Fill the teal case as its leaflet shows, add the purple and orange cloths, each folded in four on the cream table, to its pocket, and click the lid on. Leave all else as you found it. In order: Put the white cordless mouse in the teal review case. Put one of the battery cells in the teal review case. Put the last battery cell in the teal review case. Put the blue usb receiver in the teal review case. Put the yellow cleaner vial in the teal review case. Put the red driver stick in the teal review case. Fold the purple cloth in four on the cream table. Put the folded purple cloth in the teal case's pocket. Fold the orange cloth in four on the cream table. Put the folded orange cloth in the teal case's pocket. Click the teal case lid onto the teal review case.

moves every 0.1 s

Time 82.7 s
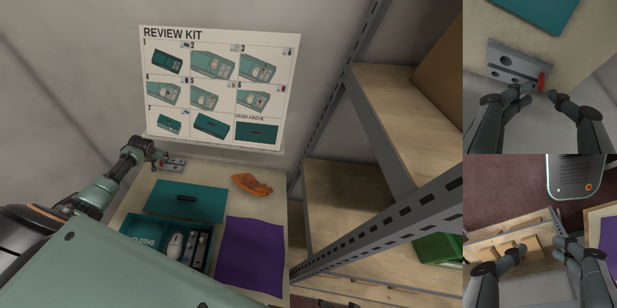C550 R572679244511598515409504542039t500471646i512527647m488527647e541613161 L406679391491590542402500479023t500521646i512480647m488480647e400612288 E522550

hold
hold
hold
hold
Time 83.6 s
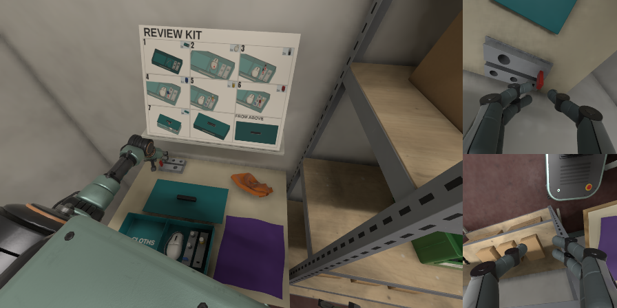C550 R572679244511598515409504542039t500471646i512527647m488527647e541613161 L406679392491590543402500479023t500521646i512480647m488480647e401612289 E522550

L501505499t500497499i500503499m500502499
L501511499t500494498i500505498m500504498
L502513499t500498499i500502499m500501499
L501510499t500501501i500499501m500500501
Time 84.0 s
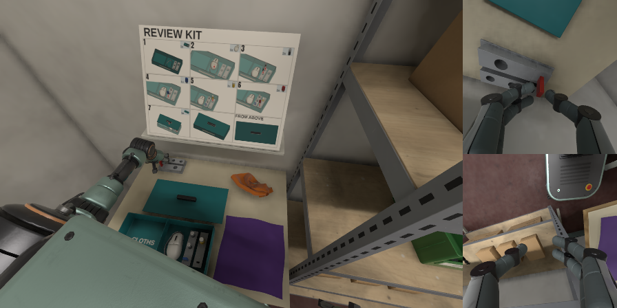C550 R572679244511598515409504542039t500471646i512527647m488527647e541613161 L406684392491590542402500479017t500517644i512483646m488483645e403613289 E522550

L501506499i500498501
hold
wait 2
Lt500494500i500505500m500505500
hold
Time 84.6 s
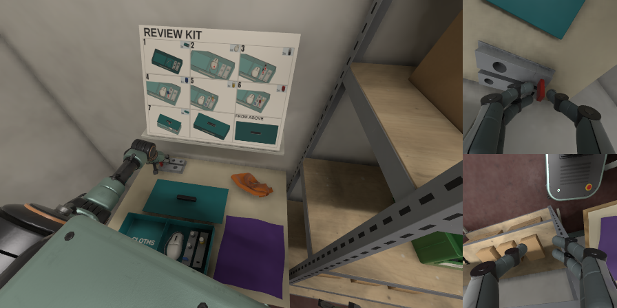C550 R572679244511598515409504542039t500471646i512527647m488527647e541613161 L407685392491590543402500479018t500518646i512482647m488483647e404614290 E522550

Lt500494500i500505500m500506500
Lt500494500i500505500m500506500
Lt500494500i500505500m500506500
Lt500494500i500505500m500506500
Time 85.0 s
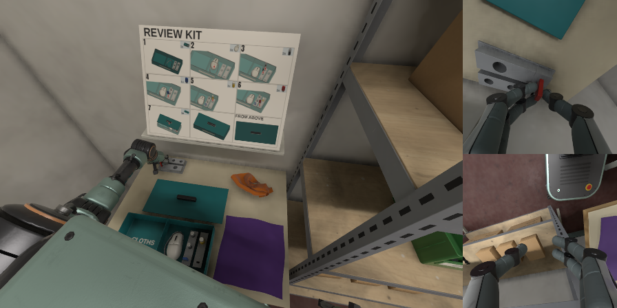C550 R572679244511598515409504542039t500471646i512527647m488527647e541613161 L407685392491590543402500479004t500510646i512489647m488490647e404614290 E522550

Lt500495500i500506500m500506500
Lt500497499i500503499m500502499
Lt500494496i500505497m500503497
L500499499
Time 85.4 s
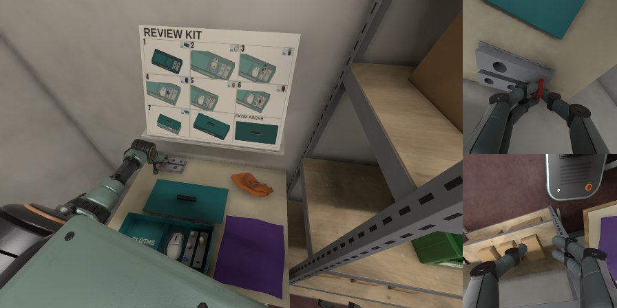C550 R572679244511598515409504542039t500471646i512527647m488527647e541613161 L406685392491590543402500479000t500508646i512490647m488493647e404614290 E522550

Lt500492497i500507498m500505499
Lt500493498
hold
hold
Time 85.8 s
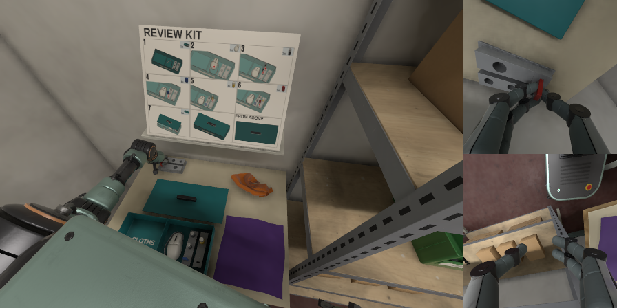C550 R572679244511598515409504542039t500471646i512527647m488527647e541613161 L406685392491590543402500479000t500508646i512490647m488494647e404614290 E522550

hold
R500497499 L500496499i500508497m500503498
R500491499e500491500 L500490499e499491500
R500482499e500483500 L500481499e500482500
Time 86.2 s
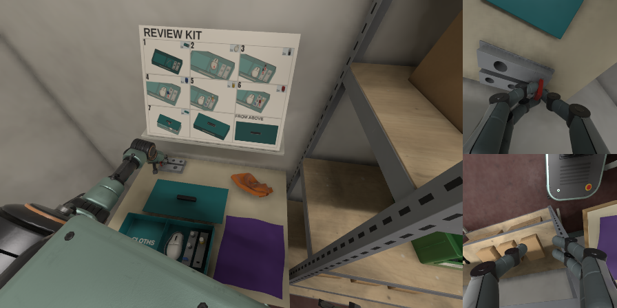C550 R572678244511598515409504542039t500471646i512527647m488527647e541613161 L406684391491590542402500479000t500508646i512490648m488494647e403614289 E522550

R501478499e500478500 L500476499e500477500
R501479499e500478501 L501478499e501478500
R501485499e500484501 L501485499e502484500
hold
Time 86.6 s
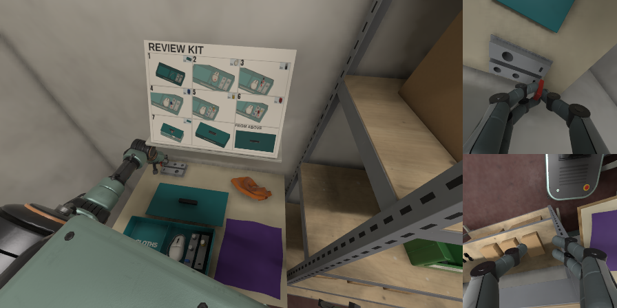C550 R573679244511598515409504542039t500471646i512527647m488527647e541613161 L406685392491590543402500479000t500507646i512490648m488494646e404614290 E522550

hold
hold
R500499499
hold
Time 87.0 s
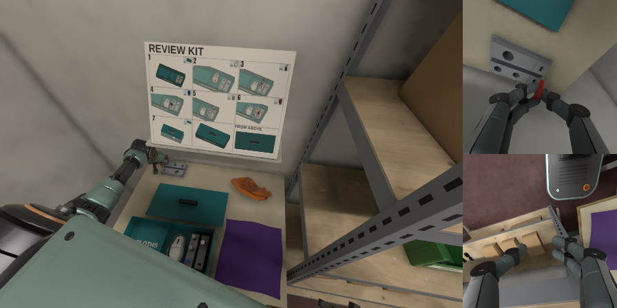C550 R572679244511598515409504542039t500471646i512527647m488527647e541613161 L406685391491590543402500479000t500507646i512490648m488494646e404614290 E522550

L501497496502500501500
L505493488507500502500i500509496m500502499
L512490476511502503500
L519489463508507504500
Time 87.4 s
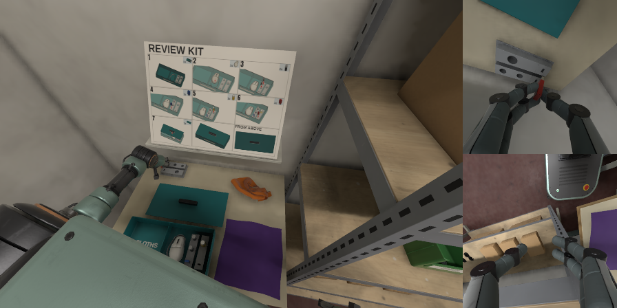C550 R572679244511598515409504542039t500471646i512527647m488527647e541613161 L410683385489585552402499481000t500507646i512490647m488494646e399614282 E522550

L523490455502512505500i500507497
L526492452497516505500
L527495452493518505500
L528496452491519505500
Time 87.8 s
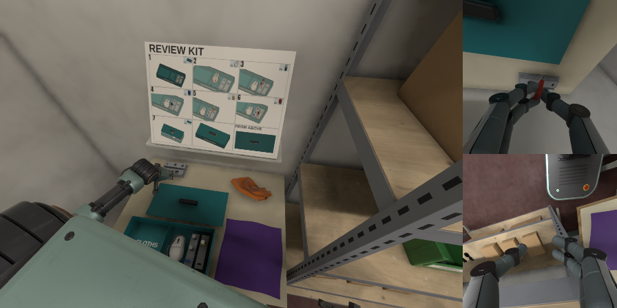C550 R572679245511598515409504542039t500471646i512527647m488527647e541613161 L420680366494587549401491504000t500507646i512490647m488494646e391612269 E522550

L527496451492519505500
L527496450493519505500
L527497450493519504500
L527497451494520502500i500509496
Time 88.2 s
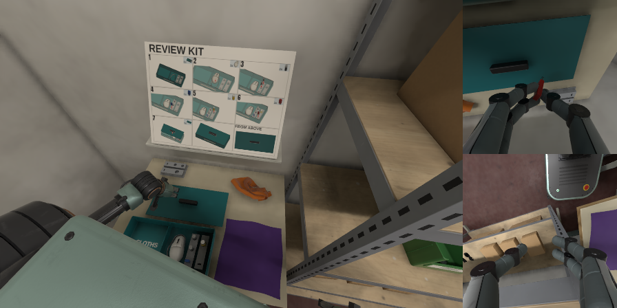C550 R572679244511598515409504542039t500471646i512527647m488527647e541613161 L430679348500591542405486528000t500507646i512490647m488494646e387609259 E522550

L527497451494520500500
L527497451494520500500
L527497451494520500500
L527497451494521501500
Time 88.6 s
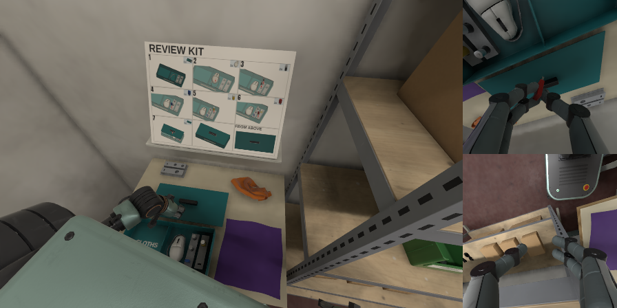C550 R572679245511598515409504542039t500471646i512527647m488527647e541613161 L443678324511594532420489558000t500507646i512490647m488494646e386607248 E522550

L528497451494521501500
L528497452494520501500
L527497452494520500500
L527498452495520499500
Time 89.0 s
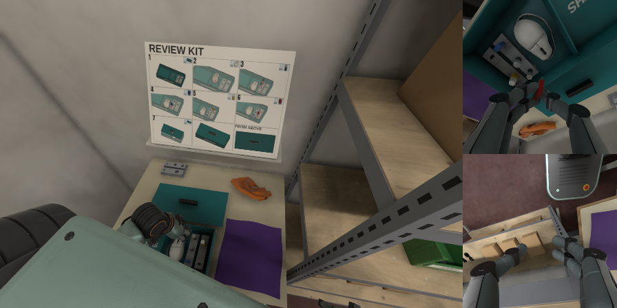C550 R572679245511598515409504542039t500471646i512527647m488527647e541613161 L454677304518596520440494580000t500507646i512490647m488494646e395611232 E522550

L527498452495520498500
L528499451495521499500
L525504455495520500500
L520516466497515502500
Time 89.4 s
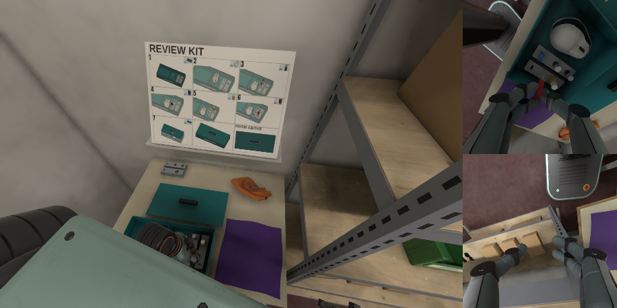C550 R572679245511598515409504542039t500471646i512527647m488527647e541613162 L463677287522597510462500592000t500507646i512490647m488494646e416611210 E522550

L513527479499509504500
L507530489500505505500
L502524497500502504500
L500513501
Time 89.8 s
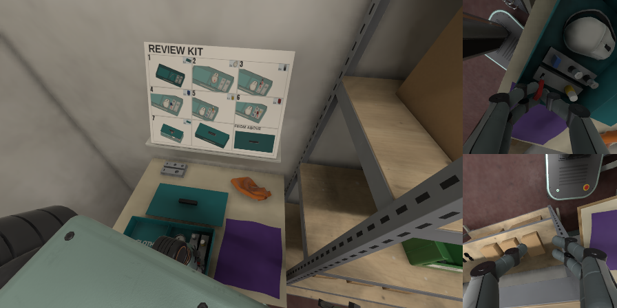C550 R572679245511598515409504542039t500471646i512527647m488527647e540613162 L466689281517598507470498595000t500507646i512490647m488494646e433611203 E522550

hold
hold
hold
hold
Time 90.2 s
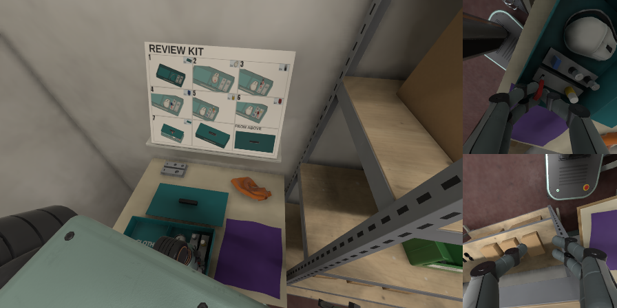C550 R572679245511598515409504542039t500471646i512527647m488527647e540613162 L467689281517598507470498595000t500507646i512490647m488494646e433611204 E522550

hold
L499500501
L499500502
L499500502
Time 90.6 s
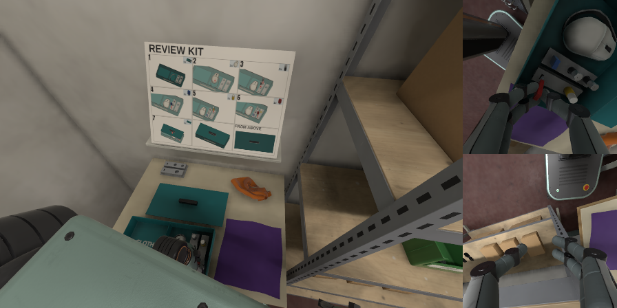C550 R572679245511598515409504542039t500471646i512527647m488527647e540613161 L466689281517598507470498595000t500507646i512490647m488494646e433611204 E522550

hold
L500500501
hold
hold
L500502501497500500500
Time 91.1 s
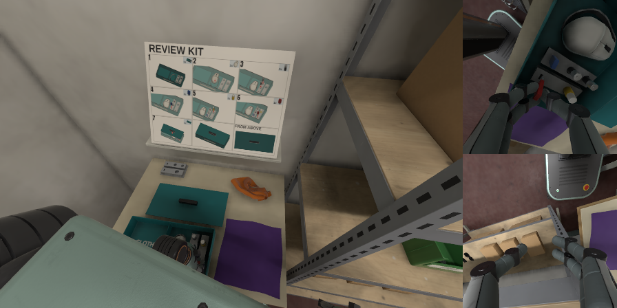C550 R572679245511598515409504542039t500471646i512527647m488527647e540613161 L466689281517598507470499595000t500507646i512490647m488494646e432612205 E522550

L500504503495500501500
L500505504494500501500
L499504504494500501500
hold
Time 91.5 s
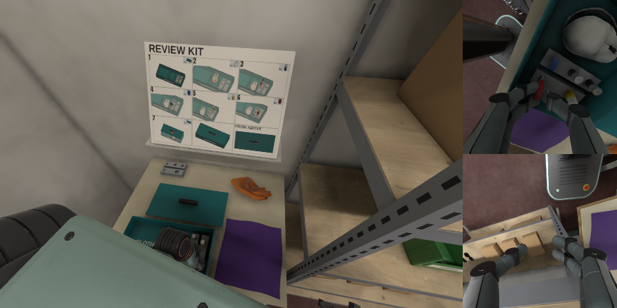C550 R572679245511598515409504542039t500471646i512527647m488527647e540613161 L466691283516599499470506595000t500507646i512490647m488494646e431616210 E522550

L500501500
hold
hold
hold
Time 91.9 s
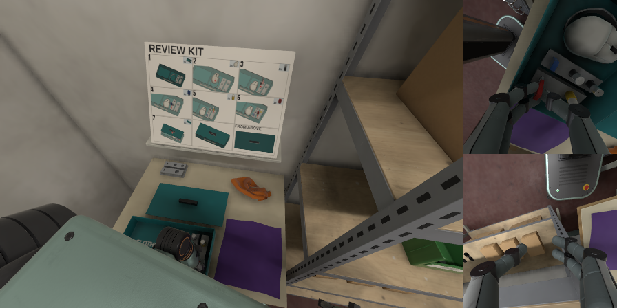C550 R572679245511598515409504542039t500471646i512527647m488527647e540613161 L466691282516599499470506595000t500507646i512490647m488494646e431616211 E522550

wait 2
L501500500500499500500
L501501500
L501502499
L501502500
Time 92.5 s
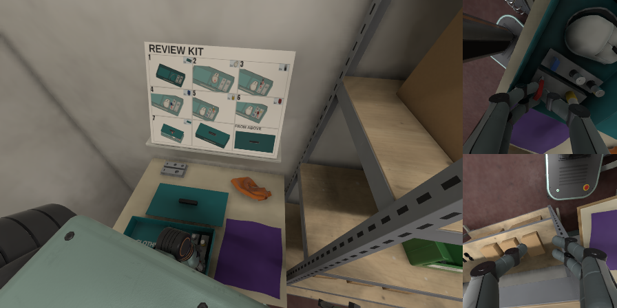C550 R572679245511598515409504542039t500471646i512527647m488527647e540613161 L467692282516599499469506595000t500507646i512490647m488494646e431616210 E522550

L502502500
L502501500500500499500
L501501500500500497500
L499501500499500494500
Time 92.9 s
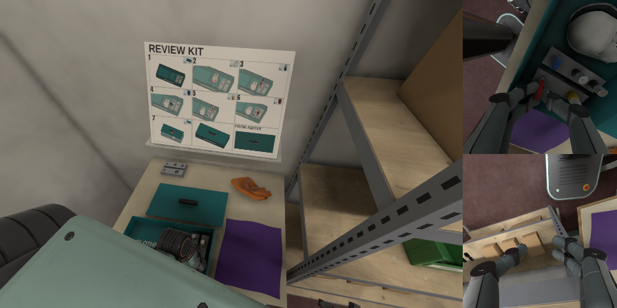C550 R572679245511598515409504542039t500471646i512527647m488527647e540613161 L467693282517599499469506595000t500507646i512490647m488494646e431616211 E522550

L496502501499500490500
L493503501498500487500
L492503501498500487500
L495501501498500491500
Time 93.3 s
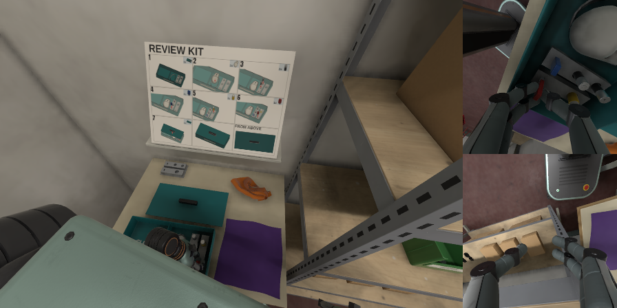C550 R572679245511598515409504542039t500471646i512527647m488527647e541613161 L466694282533594497471514595000t500507646i512490647m488493646e413615217 E522550

L498500501
hold
hold
hold
